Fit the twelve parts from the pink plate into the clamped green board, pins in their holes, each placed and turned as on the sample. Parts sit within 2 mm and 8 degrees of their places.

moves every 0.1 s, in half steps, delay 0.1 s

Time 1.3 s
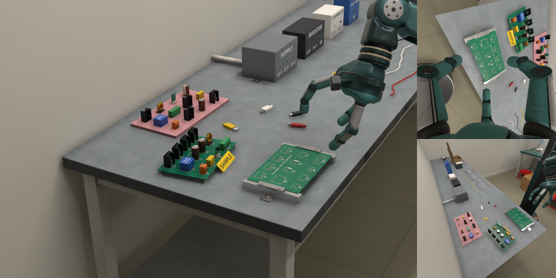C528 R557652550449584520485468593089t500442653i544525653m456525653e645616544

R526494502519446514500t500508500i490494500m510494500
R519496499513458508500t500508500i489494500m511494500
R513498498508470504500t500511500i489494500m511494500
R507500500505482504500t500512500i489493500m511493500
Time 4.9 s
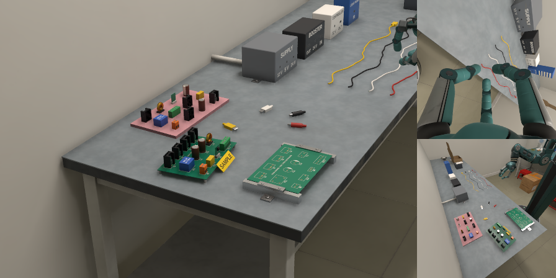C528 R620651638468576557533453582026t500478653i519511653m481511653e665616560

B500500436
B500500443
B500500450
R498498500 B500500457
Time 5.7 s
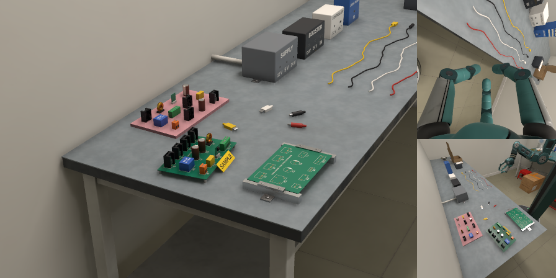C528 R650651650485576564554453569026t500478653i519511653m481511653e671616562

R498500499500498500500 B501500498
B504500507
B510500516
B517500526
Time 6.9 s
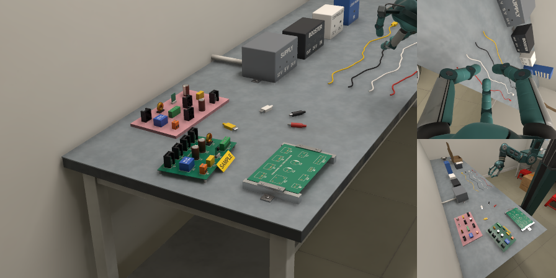C528 R608650665466575556531453583026t500478653i519511653m481511653e658616586

B554504579
B555504582
B555505583
B555505583
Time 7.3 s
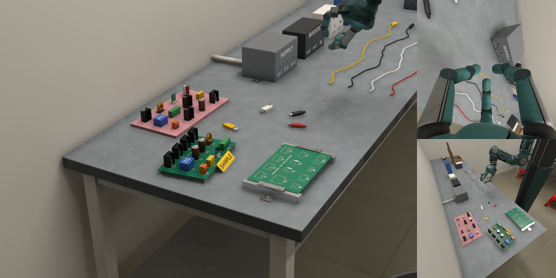C528 R574651668453576546510453588026t500478653i519511653m481511653e641616602

B554504580
B552504577
B550504575
B548504572
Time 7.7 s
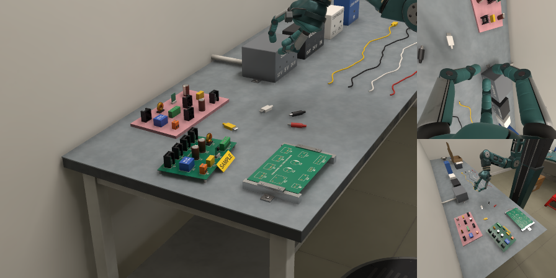C528 R540651662444576534489453587026t500478653i519511653m481511653e620616615

B544503565
B540503559
B536503553
B531502545
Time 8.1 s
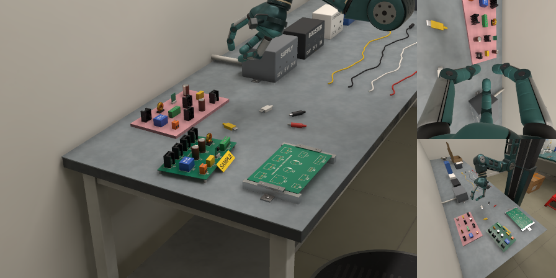C528 R514651651438576522472453584026t500478653i519511653m481511653e602616621

B525502536
R503498500 B519502528
R504498501 B513501520
B508501511
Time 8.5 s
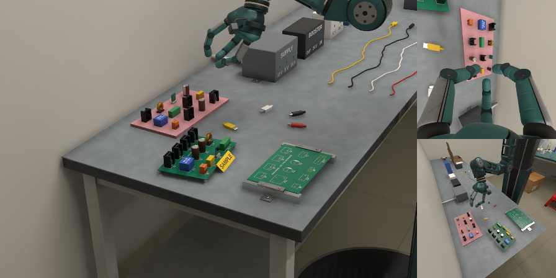C528 R501651644437576516463453580026t500478653i519511653m481511653e590616622

hold
R503500500
hold
hold
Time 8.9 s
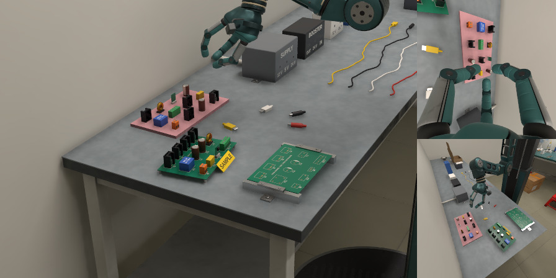C528 R500651643436576515463453580026t500478653i519511653m481511653e588616623

hold
hold
hold
hold
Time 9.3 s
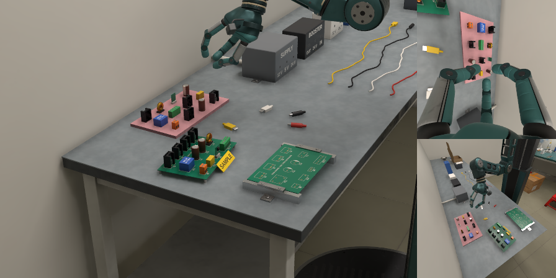C528 R500651643436576515462453580026t500478653i519511653m481511653e588616623

hold
B500500500 E506501
E527503
E559506
E593509
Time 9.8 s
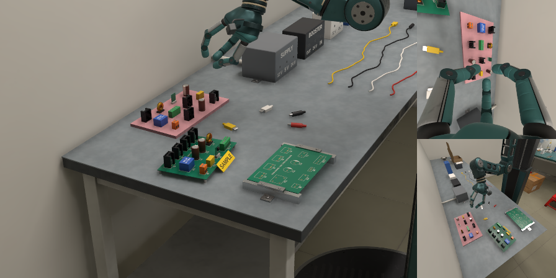C528 R500651643436576515462453580026t500478653i519511653m481511653e588616623

E620511
E634513
E632513
E615511
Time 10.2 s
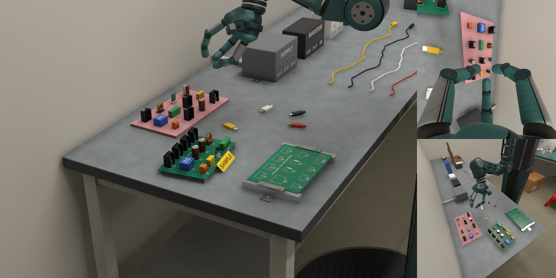C528 R500651643436576515462453580026t500478653i519511653m481511653e588616623

E584508
hold
hold
hold
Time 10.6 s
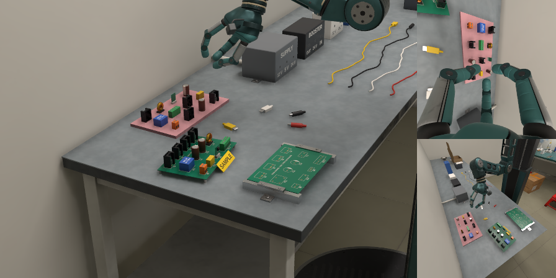C528 R500651643436576515462453580026t500478653i519511653m481511653e588616623

hold
hold
hold
hold
R495506503499500492500
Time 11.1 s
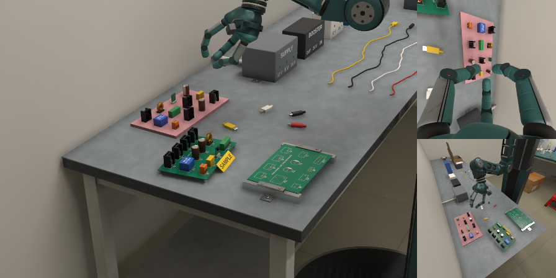C528 R500651643436576515462453580026t500478653i519511653m481511653e588616623

R489514506497502483500
R482536509494504475500
R478558512494504466500
R473578516491502460500
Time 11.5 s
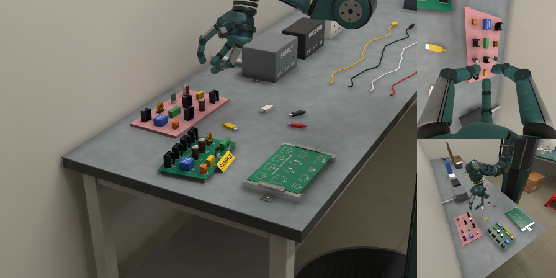C528 R498656644447584514458460582026t500478653i519511653m481511653e581616625

R473588518489502458500
R473574518489502458500
R475546516489502458500
R477524514489502459500
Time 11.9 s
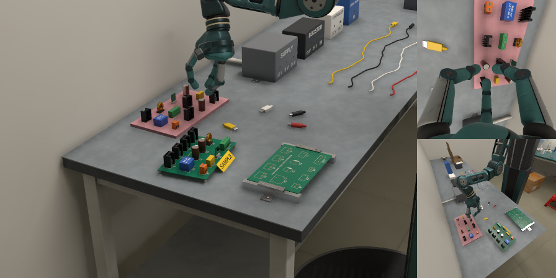C528 R492673648475597508450481584026t500478653i519511653m481511653e562611633

R486510510490500466500
R495504505490500474500
R502504502495500485500
R504504501497500491500
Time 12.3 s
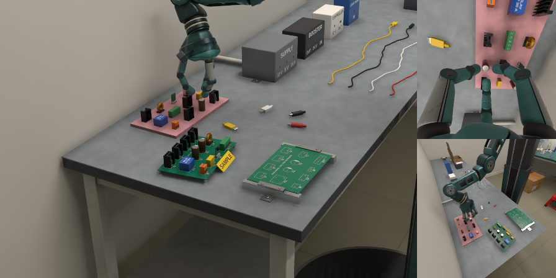C528 R490675650498600501448498585026t500478653i519511653m481511653e542599640

R504504499
hold
R500502500
hold
